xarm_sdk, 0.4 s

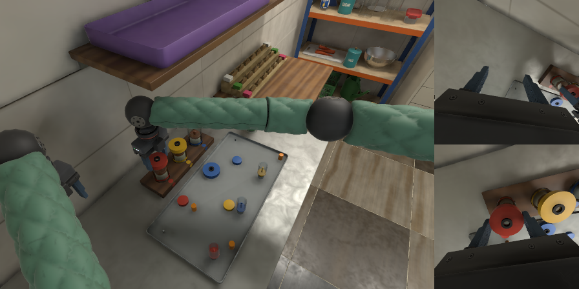R 1044 -74 120, 0 0 -100, 1 -100 0, 65. L 1060 200 205, 1 0 -100, 18 -98 0, 75. Base. Camera 599 232 725, 37 -57 -73, -84 -54 -1
right.set_servo_cartesian([1044.2, -74.4, 120.4, 179.8, 0.3, 0.5])
right.set_gripper_position(505)
left.set_servo_cartesian([1059.7, 199.8, 204.7, 179.8, -0.4, 10.4])
left.set_gripper_position(578)
base.move(0.0, 0.0, 0.0)

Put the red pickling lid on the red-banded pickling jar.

right.set_servo_cartesian([1043.4, -76.2, 120.5, 179.8, 0.3, 0.5])
right.set_gripper_position(469)
left.set_servo_cartesian([1060.0, 199.9, 204.3, 179.8, -0.3, 10.4])
